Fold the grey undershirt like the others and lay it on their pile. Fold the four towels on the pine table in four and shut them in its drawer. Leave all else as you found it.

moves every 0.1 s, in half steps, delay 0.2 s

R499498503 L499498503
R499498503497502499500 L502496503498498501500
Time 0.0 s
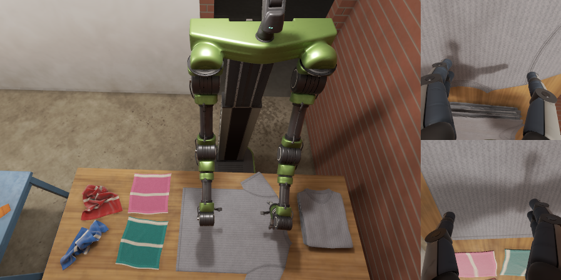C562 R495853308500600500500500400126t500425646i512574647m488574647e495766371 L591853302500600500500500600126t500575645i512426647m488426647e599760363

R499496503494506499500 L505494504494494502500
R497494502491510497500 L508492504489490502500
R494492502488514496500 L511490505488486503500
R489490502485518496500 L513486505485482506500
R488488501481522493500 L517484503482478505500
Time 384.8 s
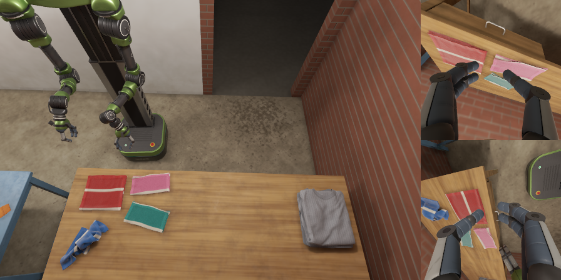C562 R288803411500598479513521597024t500479645i512520646m488520647e265785516 L361831406493584447596519518042t500530645i512471647m488471647e376785515

R496480508 L499518506485466532500
R494480506500502500500 L499520506485468532500
R494480506500502500500 L498524508486468533500
R494480506 L498524508486468533500
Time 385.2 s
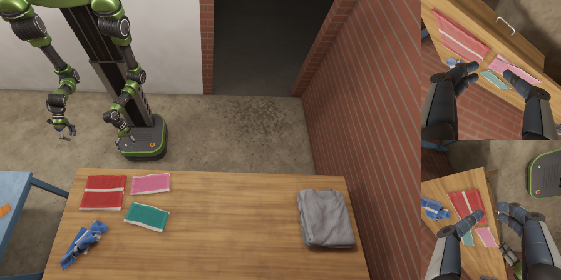C562 R287800412501598479514521597024t500479645i512520646m488520647e265785516 L361834407489577438586539533042t500530645i512471647m488471647e377785518

R496482508500502500500 L497526509485466532500
R496482508500502500500 L496526508485466532500
R496482508 L496526508485468532500
R494482506500502500500 L496528508485468532500
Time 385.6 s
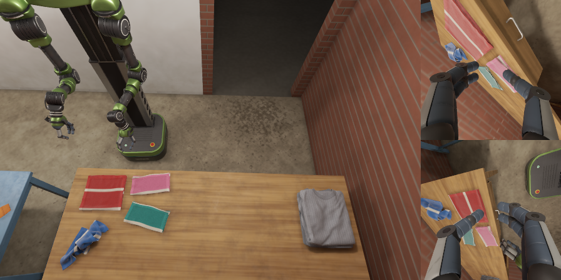C562 R286797412501598479515521597024t500479645i512520646m488520647e266785515 L360838408488570429569557544042t500530645i512471647m488471647e378785522

R494484506 L496530508485468532500
R494484506500502500500 L493530507485468532500
R496486508500502500500 L493528507487470531500
R496486508 L491528508487472528500
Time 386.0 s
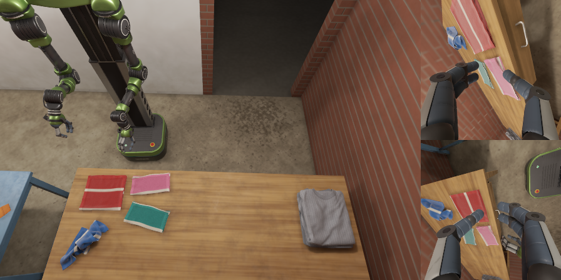C562 R285794413500598479516521596024t500479645i512520646m488520647e266785514 L360843408490561421548572550042t500530645i512471647m488471647e379784526

R496488505500502500500 L493526507488474525500
R496490505 L493524507489476522500
R496490505500502500500 L493520507490478521500
R496492505 L493518507492482517500
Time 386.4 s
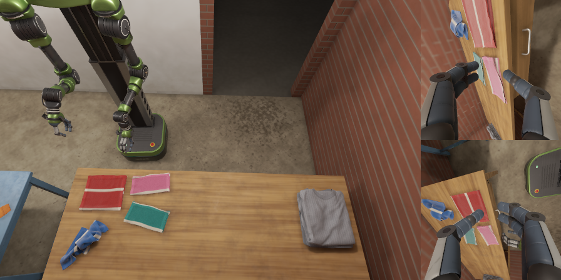C562 R284792414500598479517521596024t500479645i512520646m488520647e266785514 L358848409495553416525582551042t500530645i512471647m488471647e380784528

R496492505 L494516506494484516500
R496494505 L496514505495486513500
R498494504499502498500 L495512503493488512500
hold
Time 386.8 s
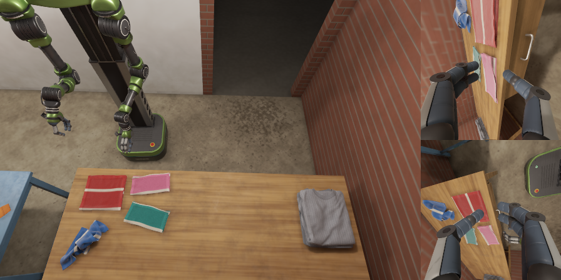C562 R284790414500598479518521596024t500479645i512520646m488520647e266785514 L358851410500549413510587548042t500530645i512471647m488471647e380784529

R499498503 L498504504498496504500
R499500503500500500500
hold
hold
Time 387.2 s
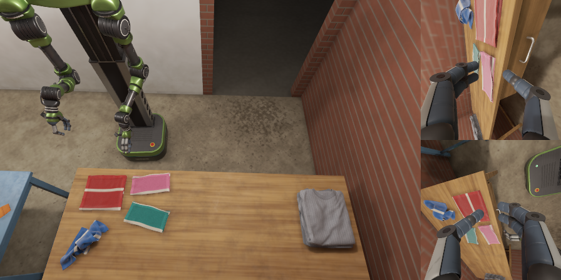C562 R283790415501598478519521596024t500479645i512520646m488520647e266785514 L357853410502546411503589546042t500530645i512471647m488471647e380784529

L500498500
hold
L499498498
L499498498
hold
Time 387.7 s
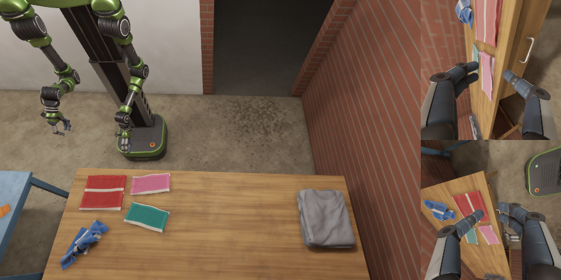C562 R283790415500598479519521596024t500479645i512520646m488520647e266785514 L357853410502546411502588547042t500530645i512471647m488471647e380784529

hold
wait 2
R499504503e501506497 L499504503e500506500
R499516503e501518497 L499516503e500518500
R499532503e501534497 L501532502e500534500
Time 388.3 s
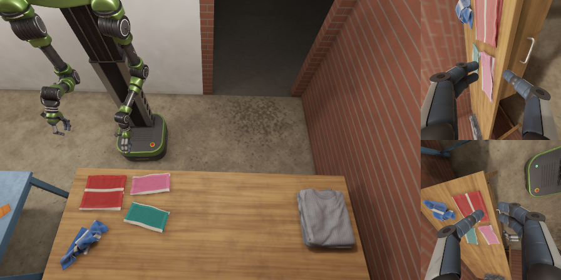C562 R283790415500598479519521596024t500479645i512520646m488520647e266785514 L357853410502547411502588547042t500530645i512471647m488471647e380784529

R501548502e500546500 L500546500e499546498
R501560502e498552504 L500560500e498552497
R501564502e497554507 L498564501e499554496
R499560503e499554506 L499560503e499554498
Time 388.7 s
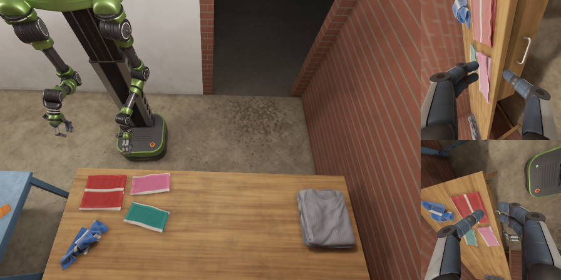C562 R283796415500598479519521596024t500479645i512520646m488520647e266789514 L357859409502547411502588547042t500530645i512471647m488471647e380788529

R499554503e498554501 L499554503e500554500
R499550503e500554500 L501552502e500554500
R499550503e502554499 L501552502e500554500
R499552503e502554499 L501552502e500554500
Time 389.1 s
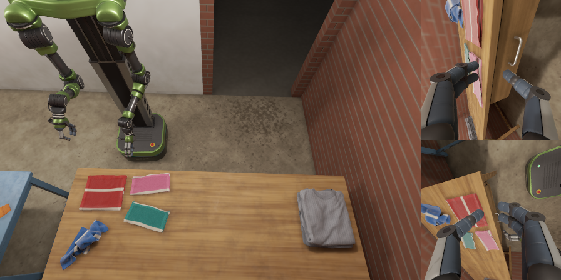C562 R283807415500598479519521596024t500479645i512520646m488520647e266798515 L357869410502546411502589546042t500530645i512471647m488471647e380798528

R499552503e501554497 L498550501e500554500
R499554503e500554500 L498552501e500554500
R499552503e500554500 L498552501e500554500
R501552502e501554497 L501552502e500554500
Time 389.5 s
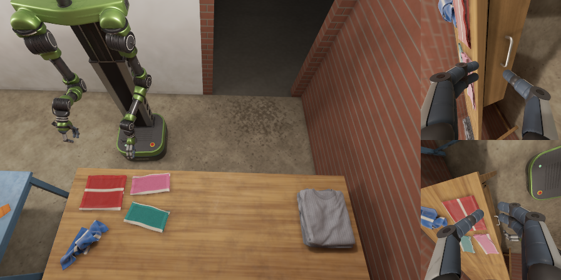C562 R283816415500598479519521596024t500479645i512520646m488520647e266808515 L357878410502546411502588547042t500530645i512471647m488471647e380807528

R501552502e501554497 L501552502e500554500
R501550502e502554496 L501550502e500554500
R499542503e503554493 L499542503e499554503
R499530503e503544491 L499530503e501544504
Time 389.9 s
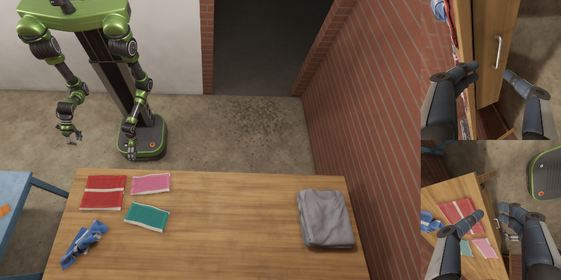C562 R283825415500598479519521596024t500479645i512520646m488520647e266817515 L357887410502546411502588547042t500530645i512471647m488471647e380816528

hold
hold
hold
hold
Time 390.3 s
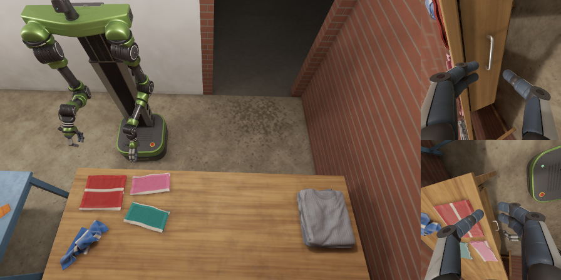C562 R283830415500598479519521596024t500479645i512520646m488520647e266825514 L357892410502547412502588547042t500530645i512471647m488471647e380824529

L500500500
hold
L499500498t500495500i500505500m500505500
L498504494500502500500
L497510485498502501500t500495500i500505500m500505500
L495516472499504503500t500495500i500505500m500505500
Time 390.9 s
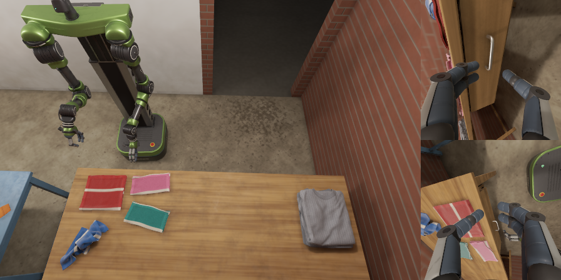C562 R283830415500598479519521596024t500479645i512520646m488520647e266825514 L357892409502546411502588547038t500528645i512473647m488473647e380824529

L495520465498504504500t500493498i500505499m500505499
L496522459t500498500i500502500m500503500
L496522459498504504500t500493498i500506499m500506499
L496520459t500502501i500500501m500500501
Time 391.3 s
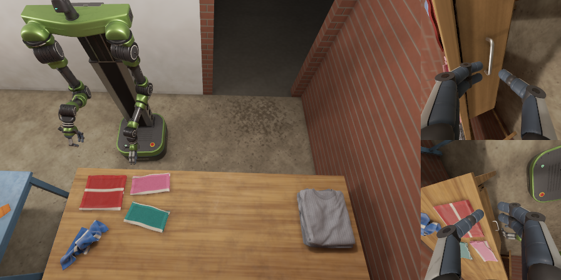C562 R283830415500598479519521596024t500479645i512520646m488520647e266825514 L356895404499546411502589546026t500521645i512479646m488479646e379824525

L496520459
L498520458
L499522460i500499500m500499500
L500518464
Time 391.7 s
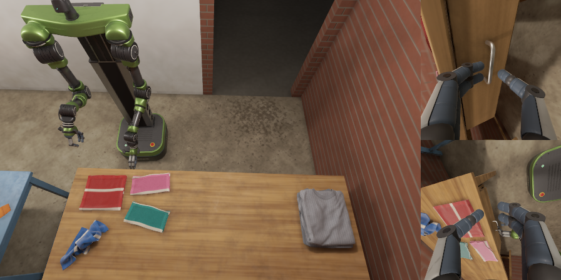C562 R283830415500598479519521596024t500479645i512520646m488520647e266825514 L355899397497545411502589545025t500522645i512480647m488480647e377825517

L498512472
L500506486
hold
hold
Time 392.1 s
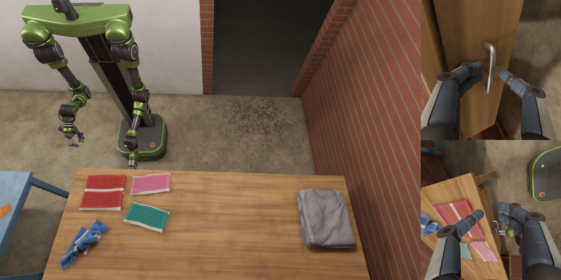C562 R283830415500598479519521596024t500479645i512520646m488520647e266825514 L355902391497545411502589545026t500523645i512479647m488479647e375825509

L500500500
hold
hold
Lt500495500i500505500m500505500
hold
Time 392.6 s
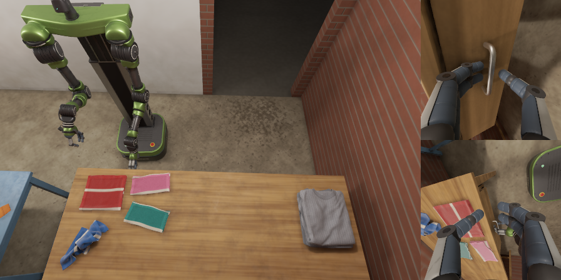C562 R283830415500598479519521596024t500479645i512520646m488520647e266825514 L355903391497545411502589545026t500523645i512479647m488479647e374824508

Lt500495500i500505500m500505500
Lt500495500i500505500m500506500
Lt500495500i500505500m500505500
Lt500495500i500505500m500505500
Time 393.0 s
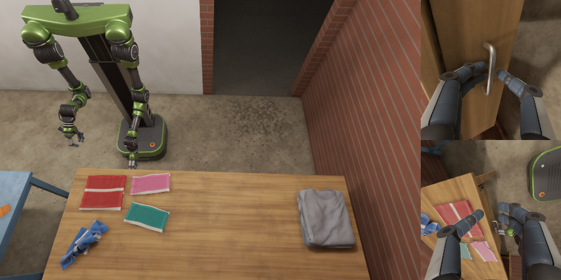C562 R283830415500598479519521596024t500479645i512520646m488520647e266825514 L355903390497545411502589545017t500518645i512484647m488484647e374824508

Lt500495500i500505500m500506500
Lt500495500i500505500m500506500
Lt500495500i500505500m500506500
Lt500495500i500506500m500505500
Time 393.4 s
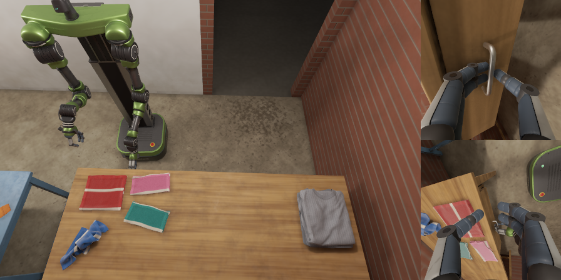C562 R283830415500598479519521596024t500479645i512520646m488520647e266825514 L355903390497545411502589545006t500512645i512489647m488489647e374824508

Lt500499499i500502499m500502499
Lt500492496i500507497m500507497
Lt500483491i500514493m500514493
Lt500475485i500520490m500521489
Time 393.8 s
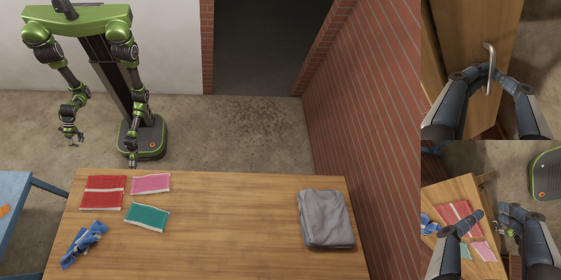C562 R283830415500598479519521596024t500479645i512520646m488520647e266825514 L355903390497545411502589545000t500508645i512494647m488495647e374824508

hold
Lm500518490
R499498503 Lt500479487
hold
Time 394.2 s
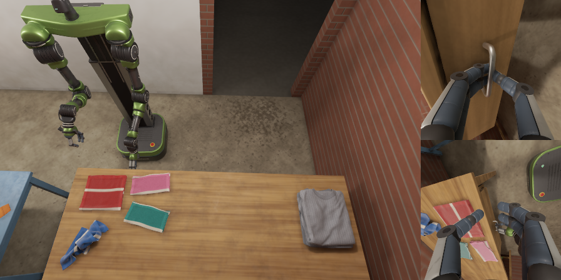C562 R283830415500598479519521596024t500479645i512520646m488520647e266825514 L355903390497545411502589545000t500503643i512499645m488499645e374824508

L499494506
L499494513
L501494523
L500494536
L500494546
L501494555
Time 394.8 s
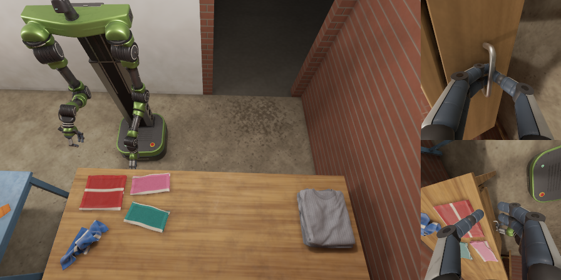C562 R283830415500598479519521596024t500479645i512520646m488520647e266825514 L355903391498545411502589545000t500503643i512499645m488499645e375825509

L501494562
L500494565
L500494568
L500494568
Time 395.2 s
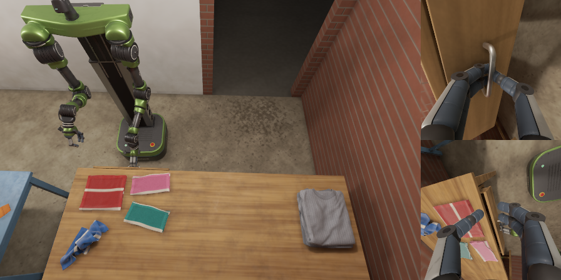C562 R283830415500598479519521596024t500479645i512520646m488520647e266825514 L356903399498546411502589546000t500503643i512499645m488499645e376825517

L500494568
L500494568
L500494565
L499494566
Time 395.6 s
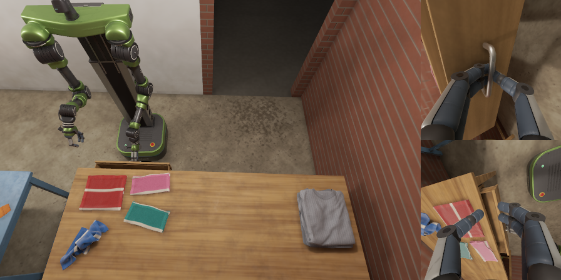C562 R283830415500598479519521596024t500479645i512520646m488520647e266825514 L356903410498546411502589546000t500503643i512499645m488499645e379824526

L499494566
L500494568
L500494568
L500494568
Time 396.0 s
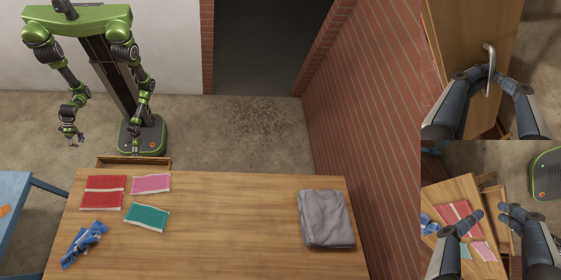C562 R283830415500598479519521596024t500479645i512520646m488520647e266825514 L356903421498546411502589546000t500503643i512499645m488500645e383823535

L499494566
L498494562
L498494554
L499494544
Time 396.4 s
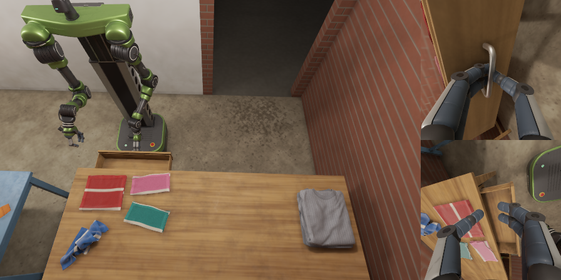C562 R283830415500598479519521596024t500479645i512520646m488520647e266825514 L357903431498546411502589546000t500503643i512499645m488500645e388820542

L499494534i500515491
L497494521
hold
hold
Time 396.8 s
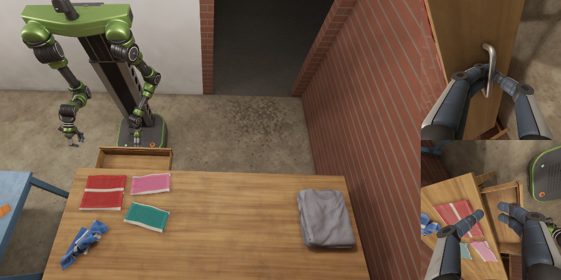C562 R284830415500598479519521596024t500479645i512520646m488520647e266825514 L357903439498545411502589545000t500503643i512500645m488500645e392818547

hold
L496494505
L497494509
L497494514
L498494516
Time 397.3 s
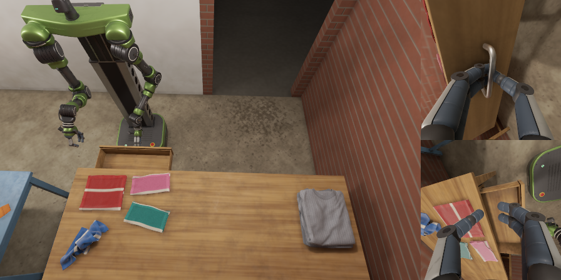C562 R283830415500598479519521596024t500479645i512520646m488520647e266825514 L357903440498545411502589545000t500503643i512500645m488500645e393818547

L498494518
L498494518
L498494518
L498494518
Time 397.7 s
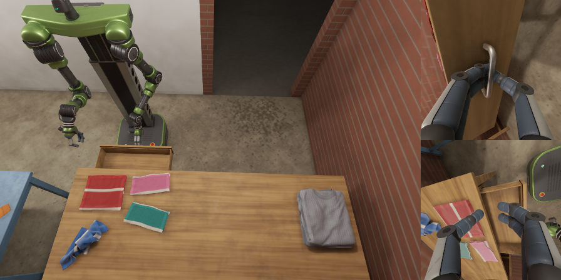C562 R283830415500598479519521596024t500479645i512520646m488520647e266825514 L357903442498545411502589545000t500503643i512500645m488500645e395817548

L497494517
L497494517
L497494517
L498494518
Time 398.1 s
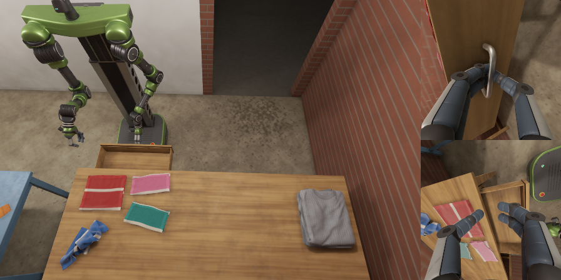C562 R283830415500598479519521596024t500479645i512520646m488520647e266825514 L357903445498545411502589545000t500503643i512500645m488500645e397817549

L498494518
L498494518
L498494518
L498494518
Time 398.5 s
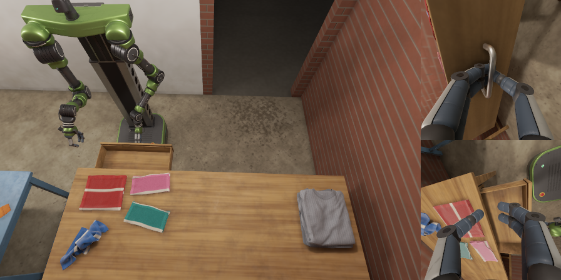C562 R283830415500598479519521596024t500479645i512520646m488520647e266825514 L357903447498545411502589545000t500503643i512500645m488500645e399816549

L498494518
L498496518
L498496518
L498494518
